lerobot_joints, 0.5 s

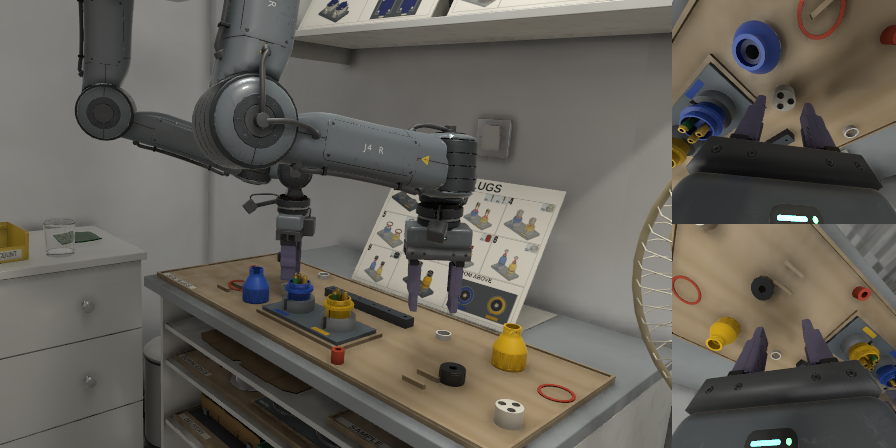R joints -18 1 16 104 -57 -83 -5, 297 -291 114, 2 -1 -100, -72 69 -2, 50. L joints -8 6 -28 89 -8 -79 -13, 325 94 65, 0 0 -100, 76 65 0, 50. Torso joints 705. Base. Camera -390 -792 398, 67 71 -20, 73 -68 6
{"right_j1.pos": -18.0, "right_j2.pos": 1.4, "right_j3.pos": 16.1, "right_j4.pos": 104.3, "right_j5.pos": -56.6, "right_j6.pos": -82.5, "right_j7.pos": -4.6, "right_grip.pos": 53, "left_j1.pos": -8.0, "left_j2.pos": 5.9, "left_j3.pos": -27.7, "left_j4.pos": 89.5, "left_j5.pos": -7.8, "left_j6.pos": -79.4, "left_j7.pos": -13.3, "left_grip.pos": 53, "t1.pos": 705.2, "forward.pos": 0.0, "left.pos": 0.0, "turn_left.pos": 0.0}

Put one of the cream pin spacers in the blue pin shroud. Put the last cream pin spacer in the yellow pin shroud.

{"right_j1.pos": -14.2, "right_j2.pos": -3.7, "right_j3.pos": 31.4, "right_j4.pos": 99.5, "right_j5.pos": -33.1, "right_j6.pos": -81.7, "right_j7.pos": -41.0, "right_grip.pos": 53, "left_j1.pos": -8.0, "left_j2.pos": 5.8, "left_j3.pos": -27.7, "left_j4.pos": 89.3, "left_j5.pos": -7.8, "left_j6.pos": -79.2, "left_j7.pos": -13.3, "left_grip.pos": 53, "t1.pos": 706.2, "forward.pos": 0.0, "left.pos": 0.0, "turn_left.pos": 0.0}
